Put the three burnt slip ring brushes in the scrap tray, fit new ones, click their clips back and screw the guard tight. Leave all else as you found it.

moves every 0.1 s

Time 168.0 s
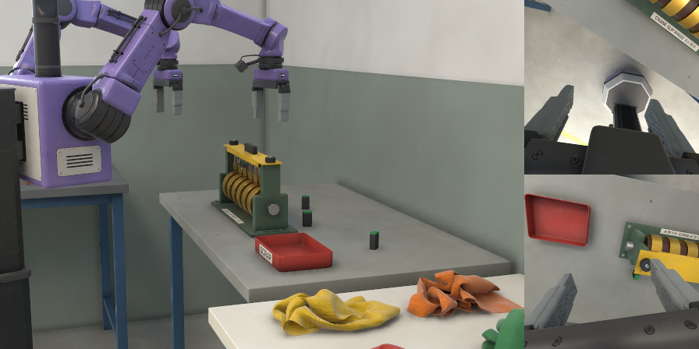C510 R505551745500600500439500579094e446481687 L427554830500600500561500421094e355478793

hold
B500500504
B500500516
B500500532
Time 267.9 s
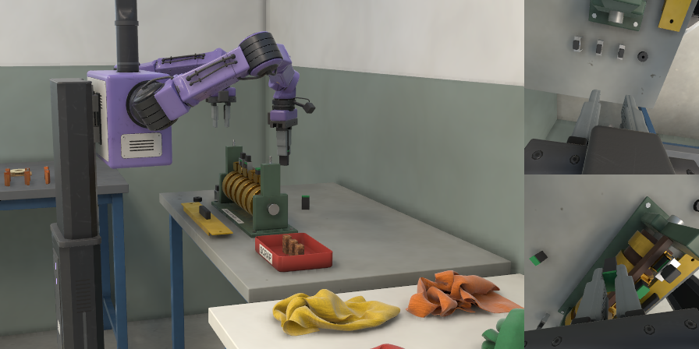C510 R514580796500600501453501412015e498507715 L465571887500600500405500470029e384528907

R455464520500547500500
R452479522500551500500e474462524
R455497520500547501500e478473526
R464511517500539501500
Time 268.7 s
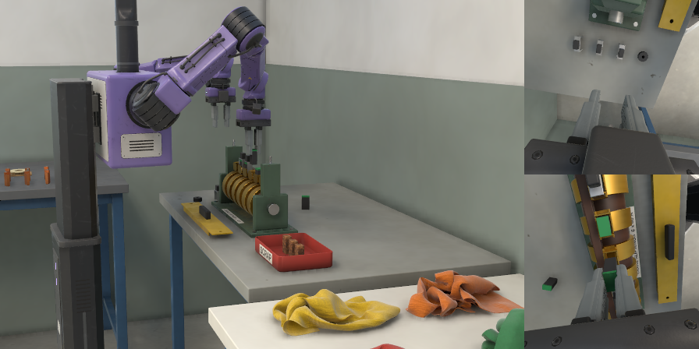C510 R493584806500600499405500470015e487492730 L465571887500600500405500470029e384528907

R500513500
hold
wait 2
R500500500
R500502500
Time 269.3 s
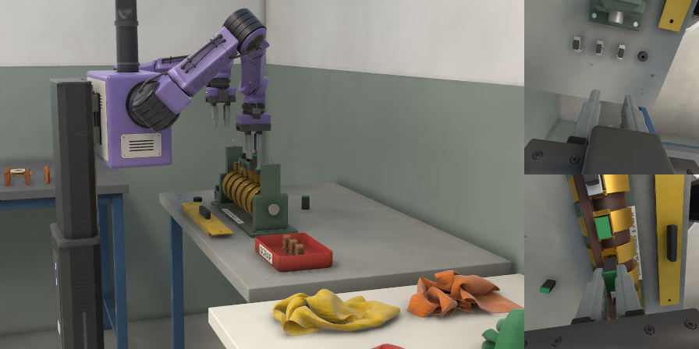C510 R493586806500600500405500470015e488493731 L465571887500600500405500470029e384528907

R500504500
R500505500
R500506500
R500506499
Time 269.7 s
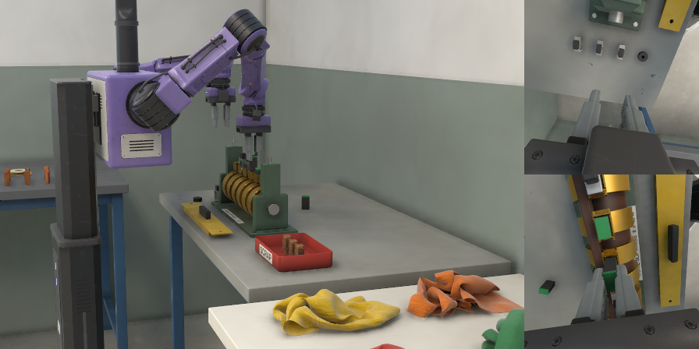C510 R493588806500600500405500470015e488494732 L465571887500600500405500470029e384528907

R500507499
R500507499e504504500
R500507500e504505501
R500507500
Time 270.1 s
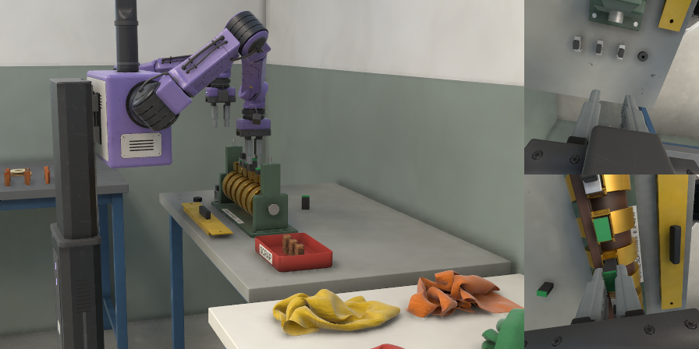C510 R493590806500600500405500470015e489495732 L465571887500600500405500470029e384528907

R500507500
R499507500
R499506500
R500506499
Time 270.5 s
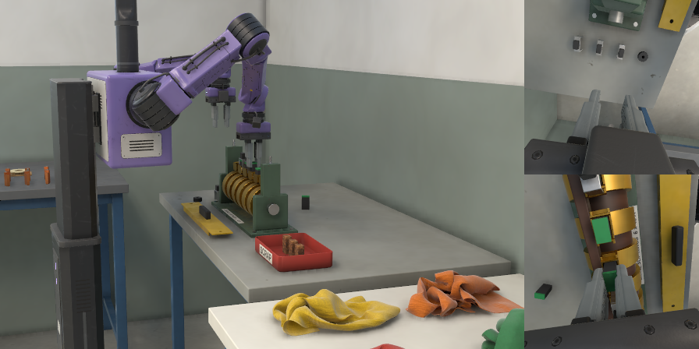C510 R493593806500600500405500470015e490496733 L465571887500600500405500470029e384528907

R500506499
R500506499
R500505500
hold
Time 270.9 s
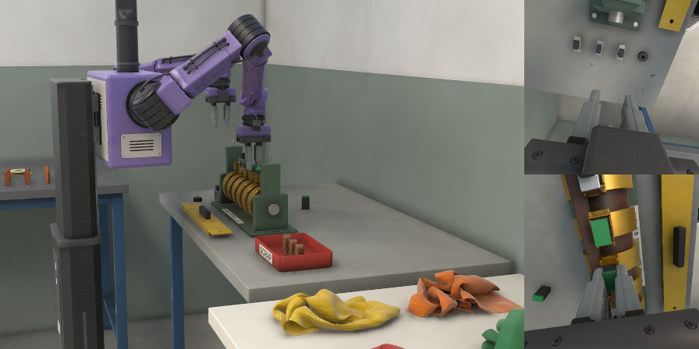C510 R493595806500600500405500470015e490497734 L465571887500600500405500470029e384528907

hold
R500501500500500500519
hold
hold
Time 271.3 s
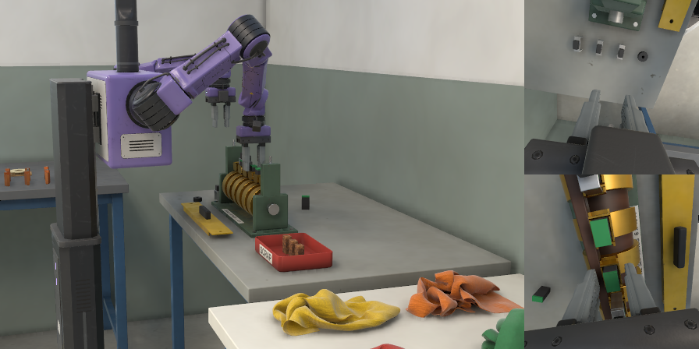C510 R493595806500600500405500470034e490497734 L465571887500600500405500470029e384528907

hold
R500498499 L501500499500499500504
R500490499 L507501495500496500500
R500480499 L516503490500493500500
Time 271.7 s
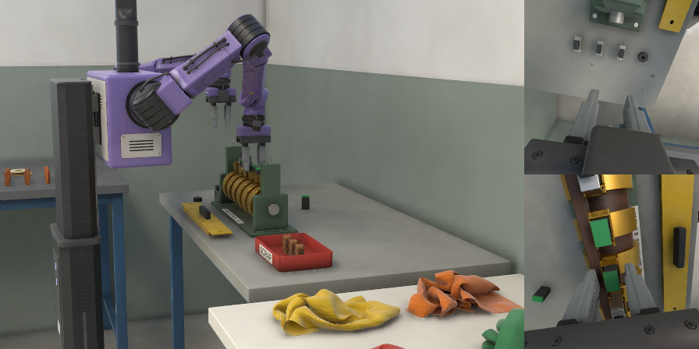C510 R493594806500600500405500470034e490496734 L465571887500600500405500469033e385528907

R501468497 L531506482500487500500
R502460492e492486479 L543509475500481500500
R507461477e493487465 L551511469500477500500
R512467460e495490452 L555513467500475500500
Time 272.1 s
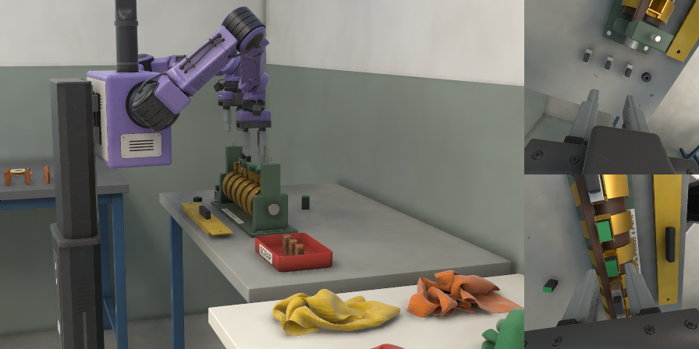C510 R494582803500600500405500470034e487492727 L478574879499600500413499451033e399522905

R517477446500500500500e495494442 L555517466500476499500
R519484439e494500437 L553522467500476499500
R519489436e491506436 L550529469500477499500
R519491436e489511436 L548534472500478499500
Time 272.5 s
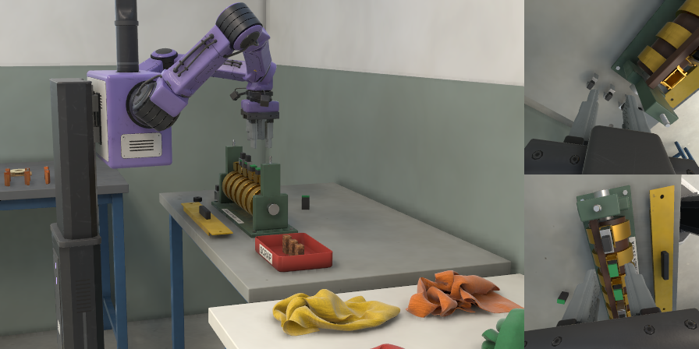C510 R499575786500600501405500470034e485491705 L495580869499600500429499430033e419518898

R519493436e486516437 L546539473500479499500
R519494435e484521438 L544541474500480499500
R520496434e481526440 L543543474500481499500
R519497435e482537442 L543543474500481499500
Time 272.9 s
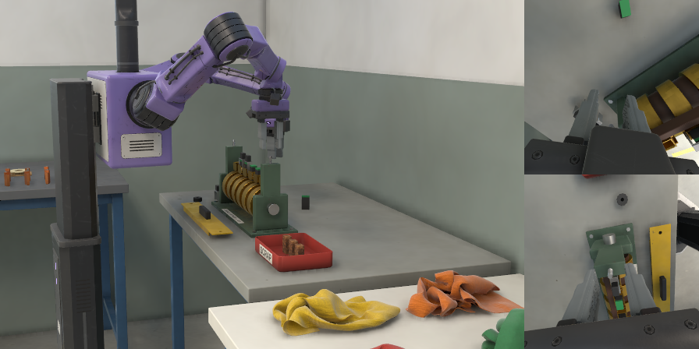C510 R505572763500600501405501470034e479498683 L511594859499600500449499414033e436522887

R518498439e486550446 L543543474500481499500
R516499445e489558453 L543543475500481499500
R513500457e492552466 L540540476500482498500
R509500470e494537480 L536536479500484498500
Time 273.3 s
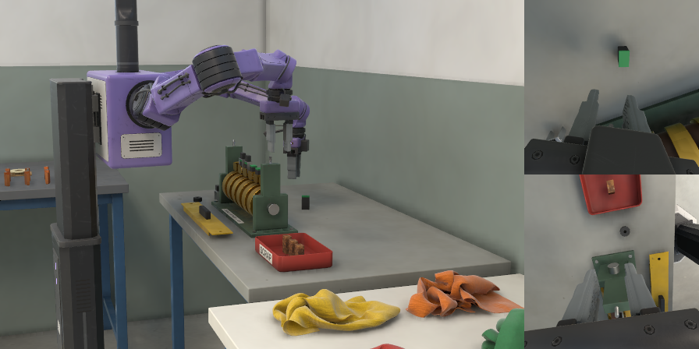C510 R511571741500600501405500470034e474517665 L527611849499600500472499404033e451532873

R505500484e497519491 L527527484500487499500
L518519490500491499500
L509510496
hold
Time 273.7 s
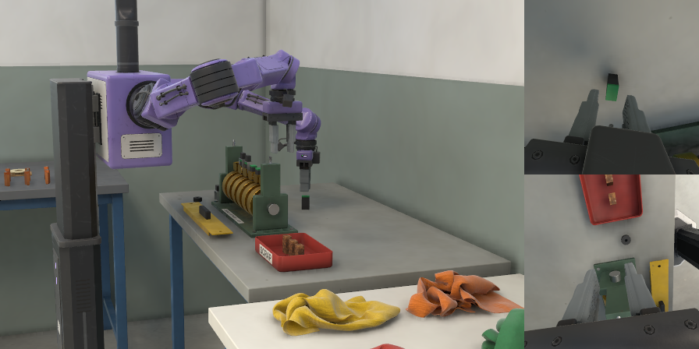C510 R512571737500600500405500470034e473522663 L535618844499600500484500401033e456540862

hold
hold
L500505500500497500500
L500510500500494500500
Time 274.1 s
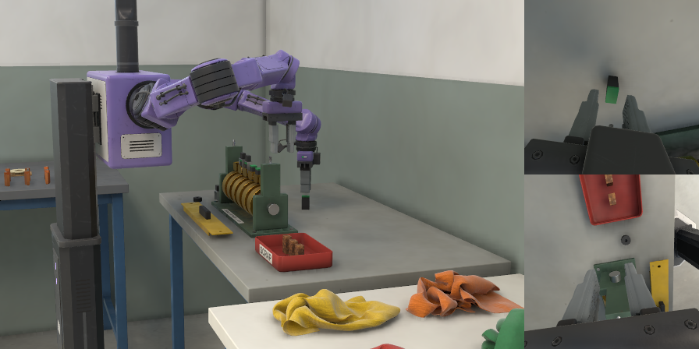C510 R512571737500600500405500470034e473521663 L535619844500600500486500401033e456540862

L500516499500493500500
L500518499
L500515500
L500511500
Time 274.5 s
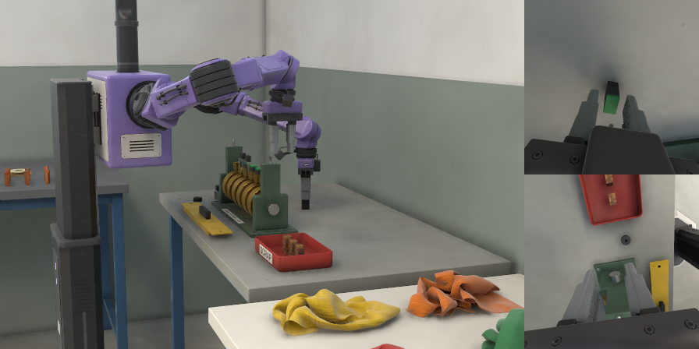C510 R512571737500600500405500470034e473521663 L535625844500600500491500400033e457543860

hold
hold
hold
L500500500500500500478
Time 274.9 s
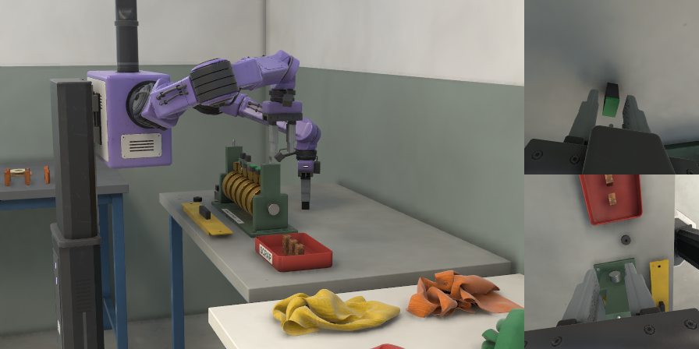C510 R512571737500600500405500470034e473521663 L535626844500600500491500400033e457544860

hold
hold
hold
hold
hold
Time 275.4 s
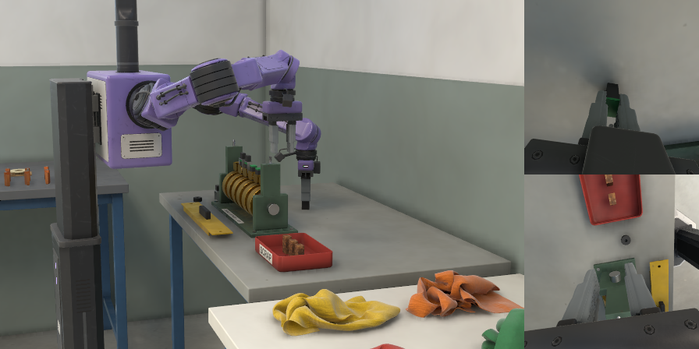C510 R512571737500600500405500470034e473521663 L535626844500600500491500400015e457544860

L499492500
L498482500500501500500
L490466501500505500500e493476520
L480455501500512500500e486467531
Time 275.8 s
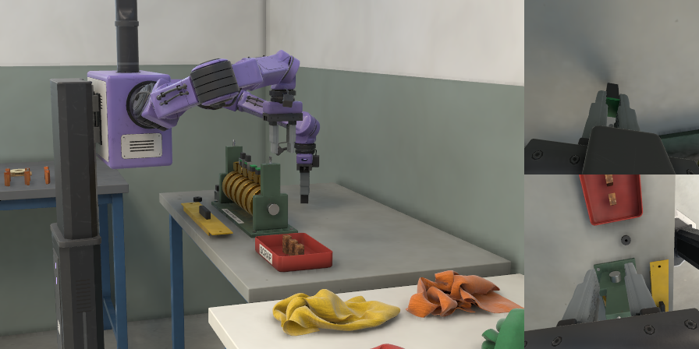C510 R513572737500600500405500470034e473521663 L533619844500600500488500401015e456540862

L468448501500519500500e477460540
L460446501500524501500e471459540
L455446501500527501500e467462538
L454446501500529501500e465468535
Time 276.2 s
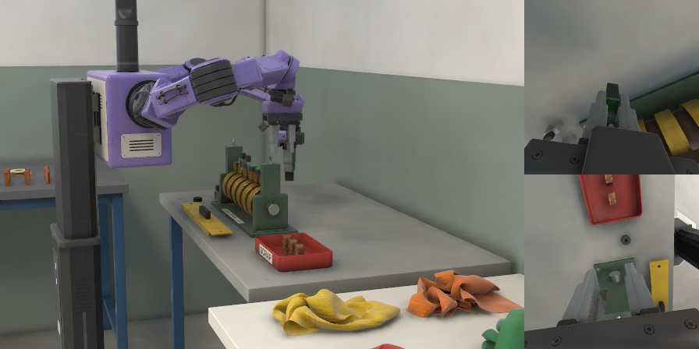C510 R512571737500600500405500470034e473521663 L520600845501600500460501408015e447526877

L454446501500529501500
L454447501500529501500
L453448501500529501500
L451450501500530501500e462483523
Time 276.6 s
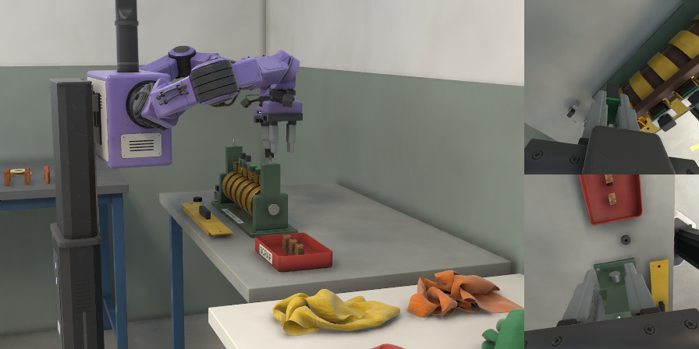C510 R512571737500600500405500470034e473521663 L504582845501600500431501428015e434516887

L448457501500532501500
L446468501500534502500
L451488501500531502500
L460507501500525501500
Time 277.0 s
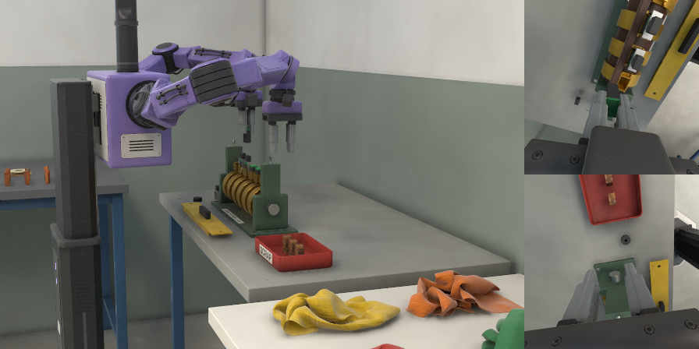C510 R512571737500600500405500470034e473521663 L486572846501600500409501459015e420513896

L473526501500517501500
L485537501500510501500e495521510
L494536500e501519506
L498527500e502515504
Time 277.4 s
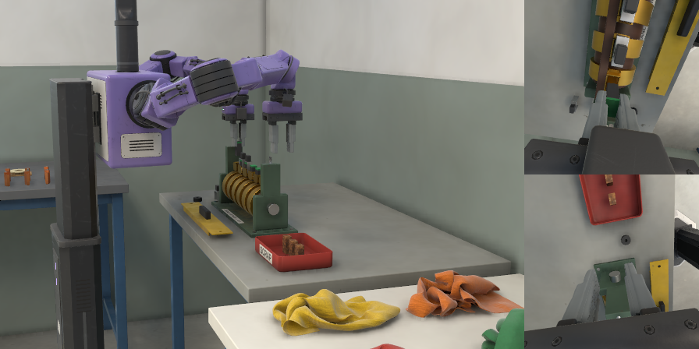C510 R512571737500600500405500470034e473521663 L481582846500600500405500470015e416519900

L499515500
hold
hold
hold
hold
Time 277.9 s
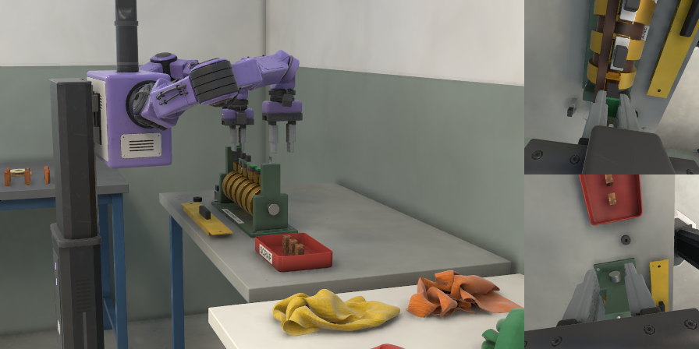C510 R512571737500600500405500470034e473521663 L480586846500600500405500470015e417521900

L501500500
L500502500
L500503500
L500505500
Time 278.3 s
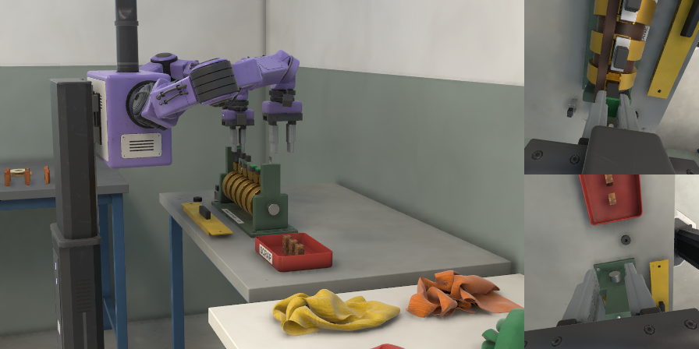C510 R512571737500600500405500470034e473521663 L480587846500600500405500470015e417522900

L500506500
L500507500
L500507500
L500506500
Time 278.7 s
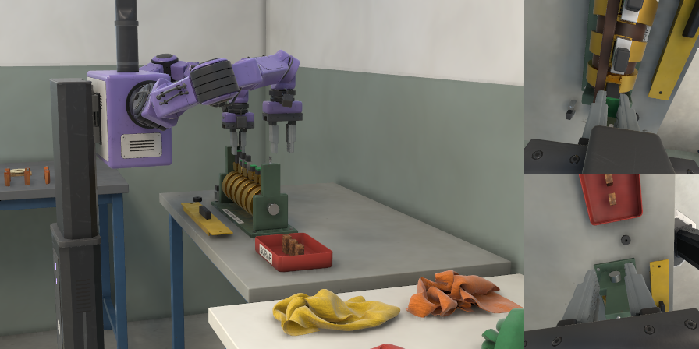C510 R512571737500600500405500470034e473521663 L481589846500600500405500470015e417522900

L500507500
L500507500
L500507500
L500506500
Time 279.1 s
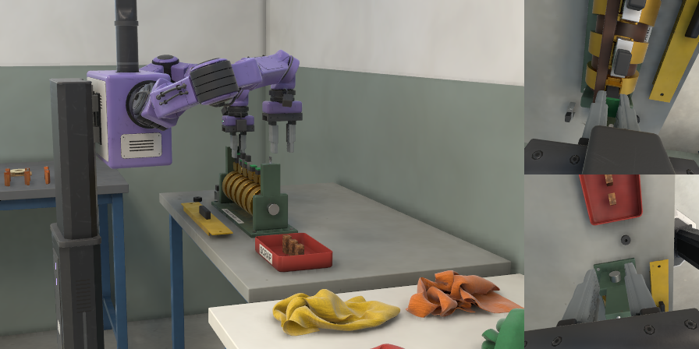C510 R512571737500600500405500470034e473521663 L481592846500600500405500470015e418523900

L500506500
L500506500
L500507500
L500506500
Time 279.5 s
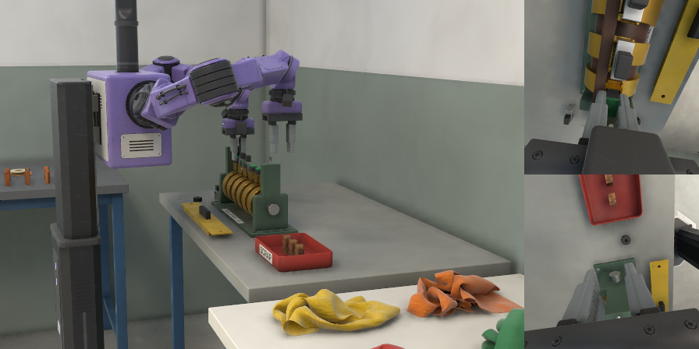C510 R512571737500600500405500470034e473521663 L481594846500600500405500470015e418524900

L500505500
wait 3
L500501500500500500519
hold
hold
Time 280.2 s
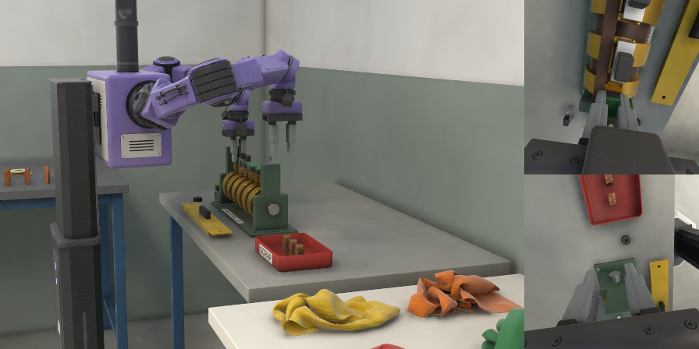C510 R512571737500600500405500470034e473521663 L481595846500600500405500470015e418525900

hold
hold
hold
L499495500
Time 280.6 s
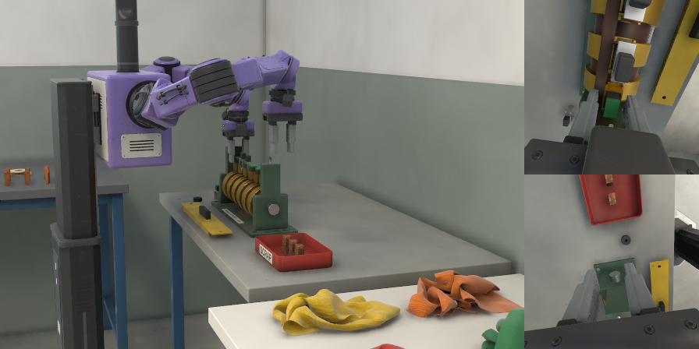C510 R512571737500600500405500470034e473521663 L481595846500600500405500470034e418525900

L499487500
L500474501e495491500
L500460502e493485499
L502454507500500500496e491483499
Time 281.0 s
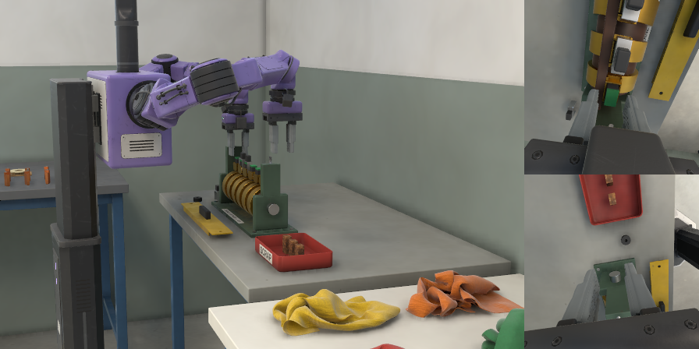C510 R512571737500600500405500470034e473521663 L481590846500600500405500470034e417522900

L503454515e488484500
L506465529e487492502
L509477545e485500505
L512492553e486507507
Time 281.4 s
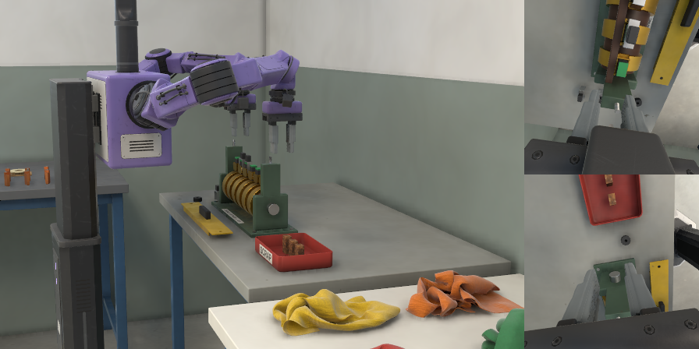C510 R512571737500600500405500470034e473521663 L483574855500600500405500470030e412518901

L511504554e488510507
L510518546e492515507
L508532538e496519506
L507544530e497522506
